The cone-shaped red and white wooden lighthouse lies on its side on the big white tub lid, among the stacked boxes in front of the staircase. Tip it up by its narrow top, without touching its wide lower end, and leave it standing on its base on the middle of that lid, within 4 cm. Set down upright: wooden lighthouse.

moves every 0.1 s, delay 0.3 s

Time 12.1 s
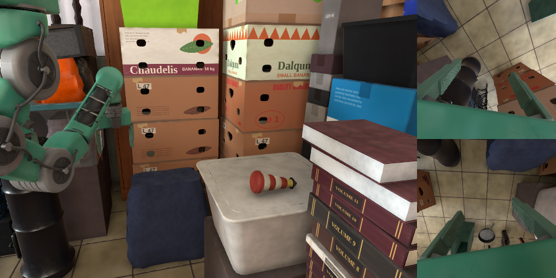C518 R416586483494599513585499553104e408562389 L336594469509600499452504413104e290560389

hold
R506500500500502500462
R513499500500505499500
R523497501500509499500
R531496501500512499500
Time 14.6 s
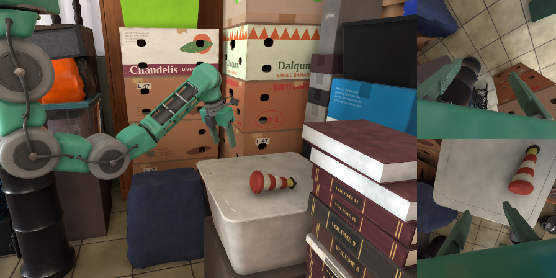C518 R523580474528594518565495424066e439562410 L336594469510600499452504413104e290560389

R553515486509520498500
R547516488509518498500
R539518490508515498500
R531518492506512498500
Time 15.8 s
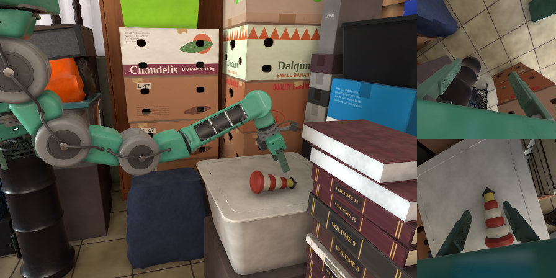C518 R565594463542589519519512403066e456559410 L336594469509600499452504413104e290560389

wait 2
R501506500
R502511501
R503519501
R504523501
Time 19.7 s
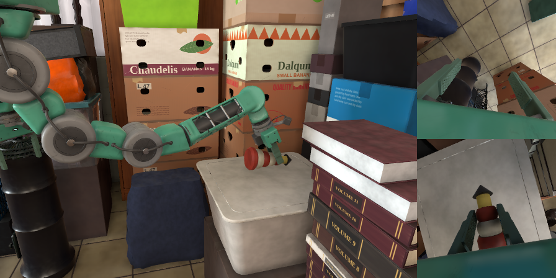C518 R563591473544589511522501402041e457555417 L336594469509600499452504413104e290560389

R502495524
R502498520
R503498514
R502499510
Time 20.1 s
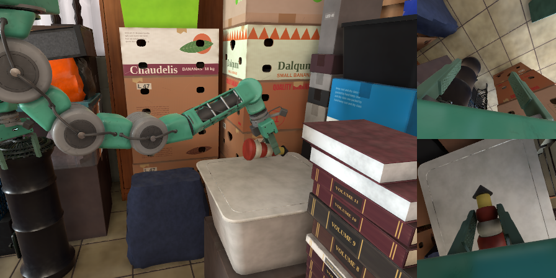C518 R563588483544589509522500402041e460549423 L336594469509600499452504413104e290560389

R501499505
hold
hold
R500506500500500500504
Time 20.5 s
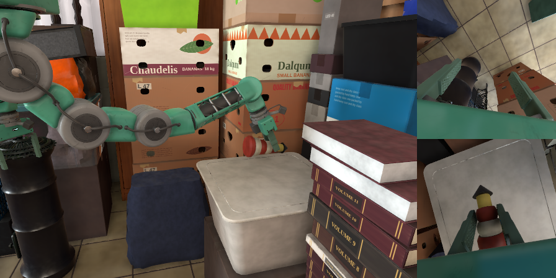C518 R564588488544589510522500402041e461546426 L336594469509600499452504413104e290560389

R500514500
R500524500
R500530500
R500534499
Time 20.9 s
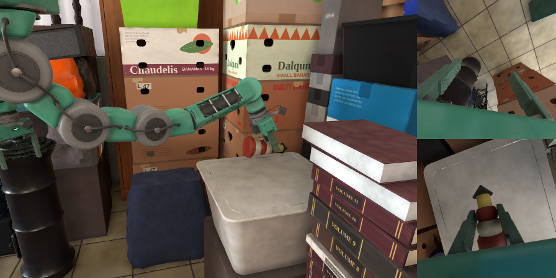C518 R564590488545589510522500402041e461547426 L336594469509600499452504413104e290560389

R500533500
R500528500
R500523500
R500515500
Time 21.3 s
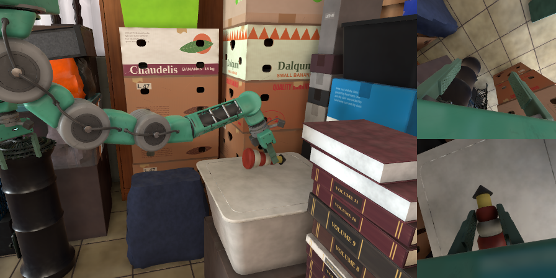C518 R564603488544589510522500402041e460550425 L336594469509600499452504413104e290560389

R500510500500500500509
R500505500
hold
hold
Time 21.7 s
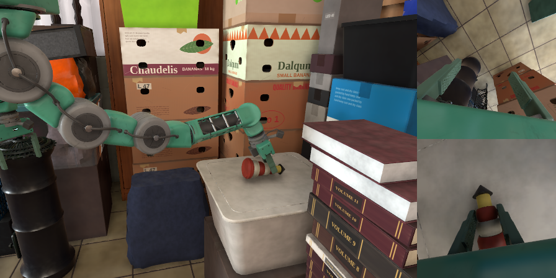C518 R564611487545589510522500402041e460551425 L336594469509600499452504413104e290560389

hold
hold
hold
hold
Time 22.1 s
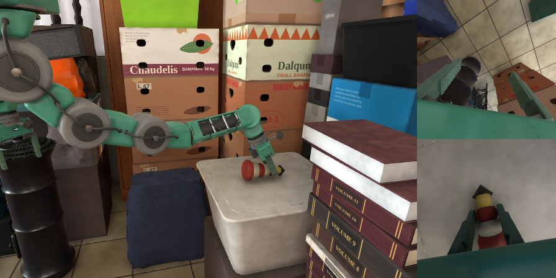C518 R564611488545589510522500402042e460551425 L336594469509600499452504413104e290560389

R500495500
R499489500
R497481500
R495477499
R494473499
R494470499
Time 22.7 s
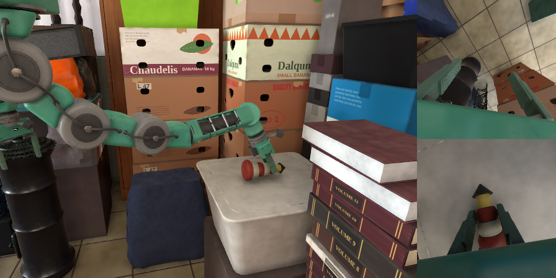C518 R564609487545589510522500402042e460551425 L336594469509600499452504413104e290560389

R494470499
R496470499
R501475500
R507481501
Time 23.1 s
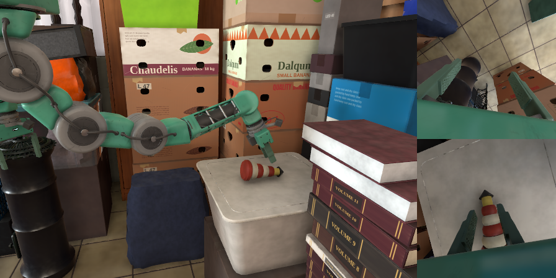C518 R561596487545589510522500402040e458551424 L336594469509600499452504413104e290560389

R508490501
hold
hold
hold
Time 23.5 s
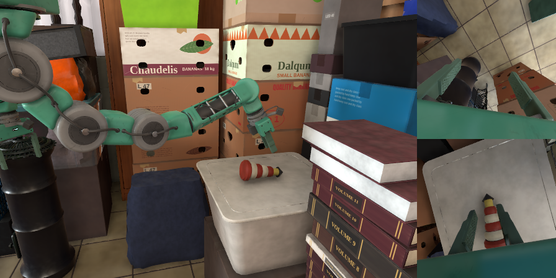C518 R563588487545589510522500402040e460548425 L336594469509600499452504413104e290560389

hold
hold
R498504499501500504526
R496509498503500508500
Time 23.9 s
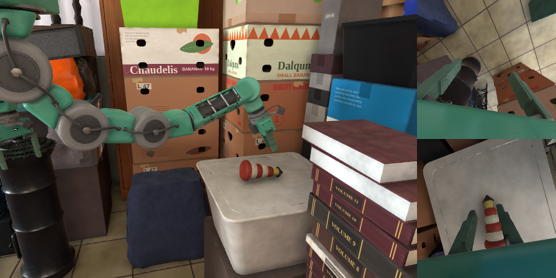C518 R563588487544589509522500402040e460547425 L336594469509600499452504413104e290560389

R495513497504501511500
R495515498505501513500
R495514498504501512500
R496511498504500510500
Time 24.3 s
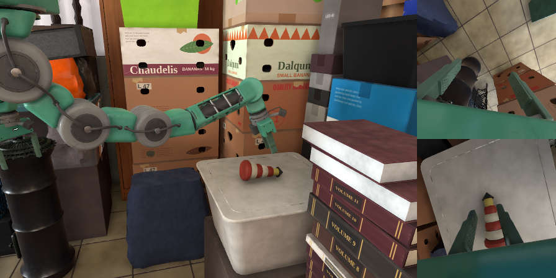C518 R561591487537592512521504402043e462546425 L336594469509600499452504413104e290560389

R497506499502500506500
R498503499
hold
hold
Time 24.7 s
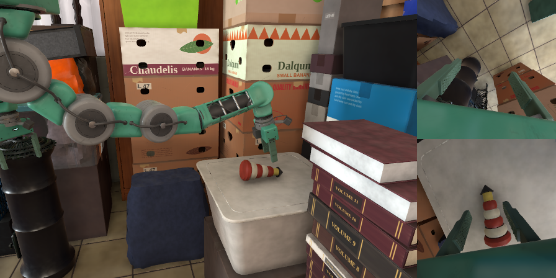C518 R560596486524596516519512403066e466542424 L336594469509600499452504413104e290560389

R500505501
R501511501
R501519501
R502523501
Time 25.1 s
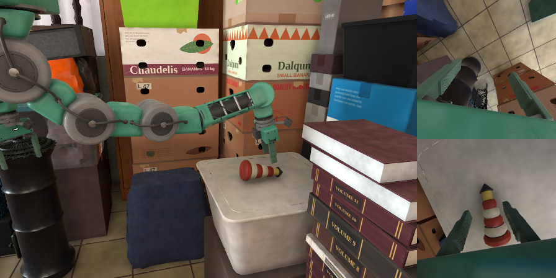C518 R560596486523596516519512403066e466542424 L336594469509600499452504413104e290560389

R501528501
R501527501500500500492
R502523501
R502519501500500500485
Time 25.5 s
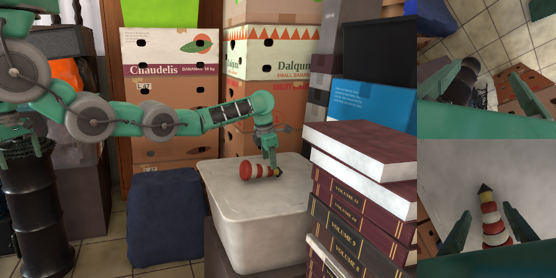C518 R560604486523596516519512403066e466543424 L336594469509600499452504413104e290560389

R502513501
R501509501
hold
R500502500
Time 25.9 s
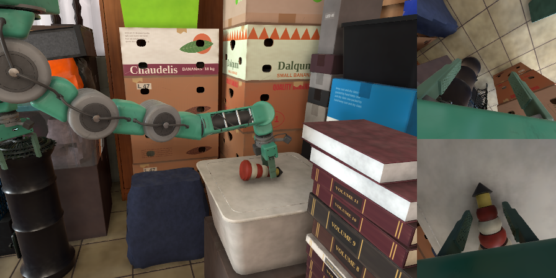C518 R561612487523596516519512403060e467543425 L336594469509600499452504413104e290560389

hold
R500500500500500500489
hold
hold
hold
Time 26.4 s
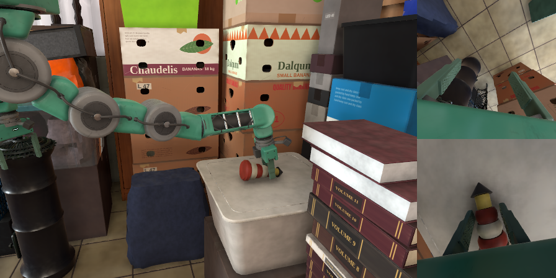C518 R561614487523596516519512403051e468542425 L336594469509600499452504413104e290560389

hold
hold
hold
hold
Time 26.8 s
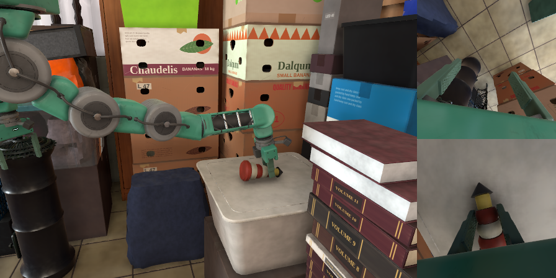C518 R561614487523596516519512403041e468542425 L336594469509600499452504413104e290560389

R499496499
R498491499499500500500
R498483499498500499500
R497478500497500499500
R496474500496499499500
R495472499496499499500
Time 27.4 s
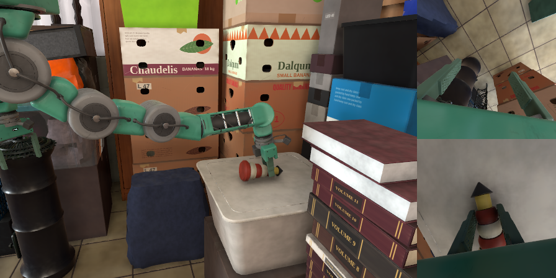C518 R560611487523596515519510402042e467543425 L336594469509600499452504413104e290560389

R495471499496499499500
R497471499496500500500
R501472500496500500500
R506473501496500500500
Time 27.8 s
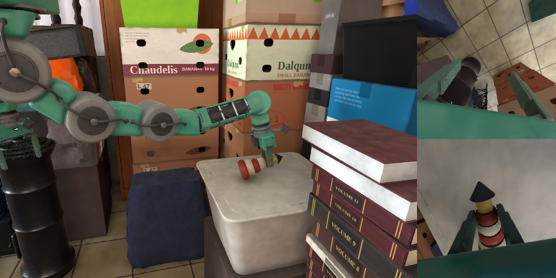C518 R558600486525596510520505402041e465543426 L336594469509600499452504413104e290560389

R511479503498499499497
R514487504
R513495502500500500508
R509496502
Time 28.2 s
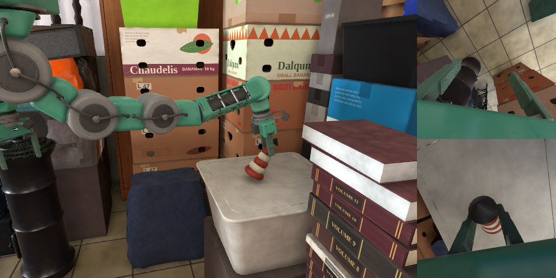C518 R560590487525597506521500402041e467536428 L336594469509600499452504413104e290560389

R505498501
hold
hold
R500500500
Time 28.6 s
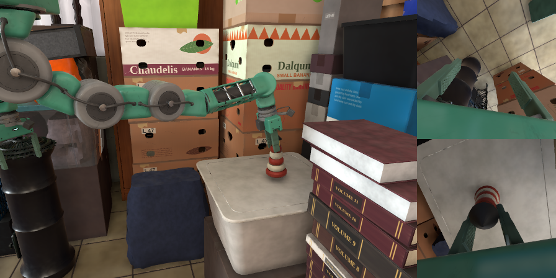C518 R564589487525597506521500402041e470529430 L336594469509600499452504413104e290560389

hold
hold
hold
hold
hold
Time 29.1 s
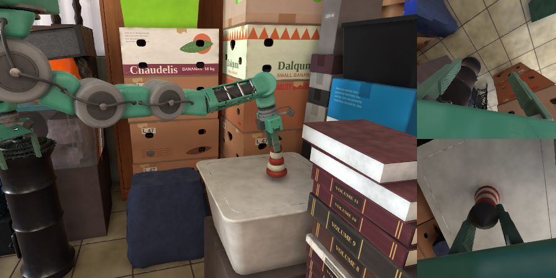C518 R564589487525597506521500402041e470529430 L336594469509600499452504413104e290560389

R501499501
R502499501
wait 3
R496499499499500502500
R491500499499500505500
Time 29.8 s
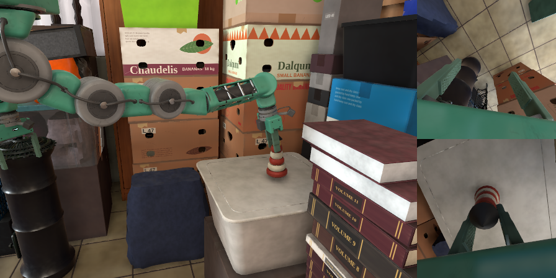C518 R564589488525597506521500402041e471528430 L336594469509600499452504413104e290560389

R488503498499500507500
R488506498499500507500
R492508498
R497507500
hold
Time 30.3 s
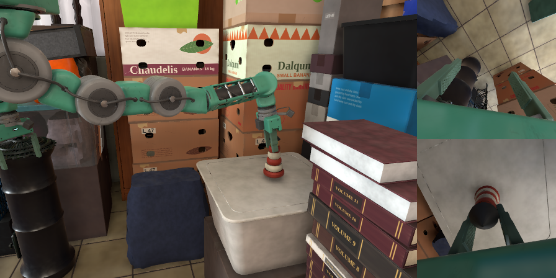C518 R561590487520598505521500402041e471527430 L336594469509600499452504413104e290560389

R500502500
hold
hold
hold
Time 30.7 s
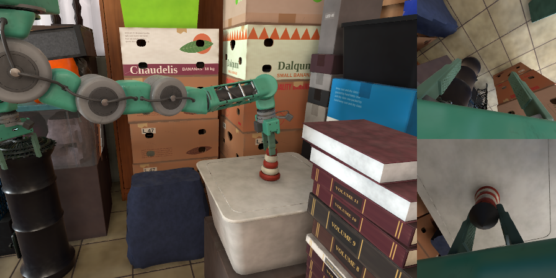C518 R559592487517599504521500402041e471527430 L336594469509600499452504413104e290560389

R500502500500500501513
hold
hold
R499502499500500500500
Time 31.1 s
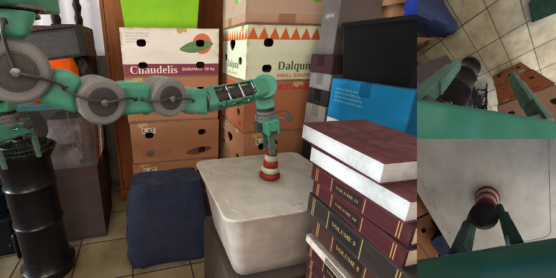C518 R559592487517599504521500402041e471526430 L336594469509600499452504413104e290560389

R499502499
hold
hold
hold
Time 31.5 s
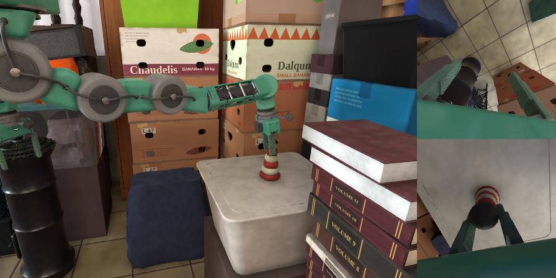C518 R559593487516599503521500402045e471526430 L336594469509600499452504413104e290560389

R500497500500500500540
R499492500500500500540
R498484500500500500540
R498475500500500500538
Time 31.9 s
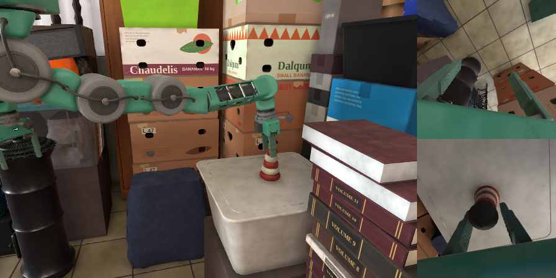C518 R559593487516599504521500402055e471526430 L336594469509600499452504413104e290560389

R497468499
R496461499
R496459499
R496456500
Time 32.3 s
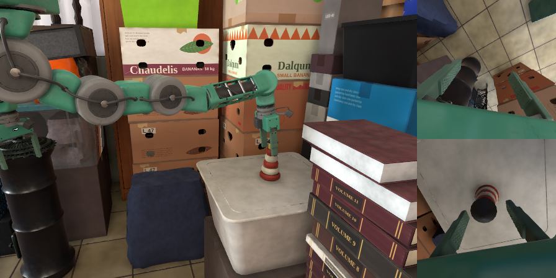C518 R558586487516599504521500402089e471525430 L336594469509600499452504413104e290560389

R496460499
R497467499
R498479499
R499490500
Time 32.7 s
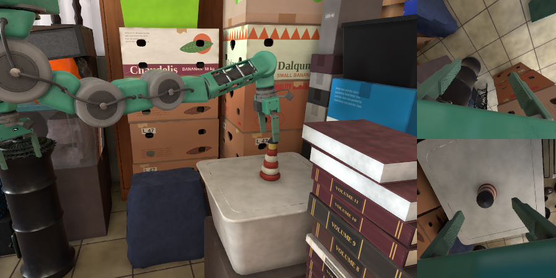C518 R557569486516599504521500402104e470520430 L336594469509600499452504413104e290560389

hold
R500500500
hold
hold
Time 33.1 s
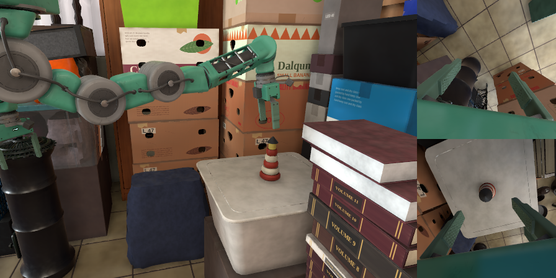C518 R556562486516599504521500402104e470517430 L336594469509600499452504413104e290560389

hold
hold
R499500499
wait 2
R500501500
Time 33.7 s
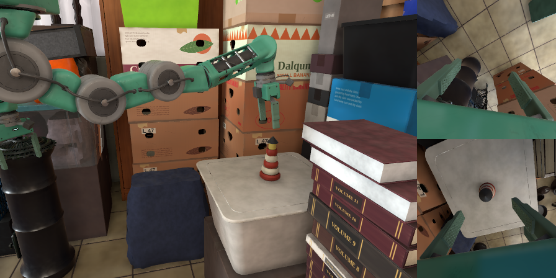C518 R556561486516599503521500402104e470517430 L336594469509600499452504413104e290560389

hold
hold
hold
hold
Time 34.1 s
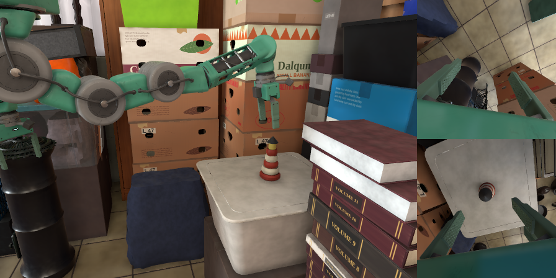C518 R556561486516599504521500402104e470517430 L336594469509600499452504413104e290560389

hold
hold
hold
hold
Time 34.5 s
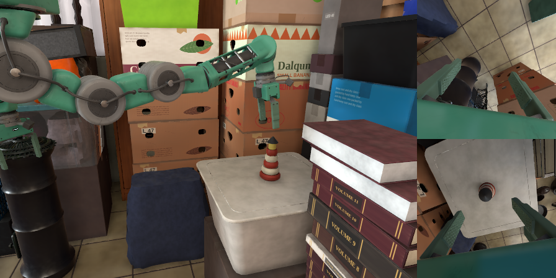C518 R556562486516599504521500402104e470517430 L336594469509600499452504413104e290560389

hold
hold
hold
hold
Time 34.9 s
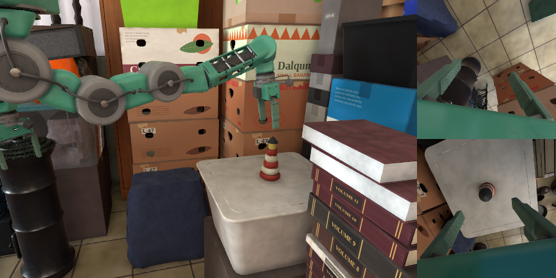C518 R556562486516599504521500402104e470517430 L336594469509600499452504413104e290560389

done
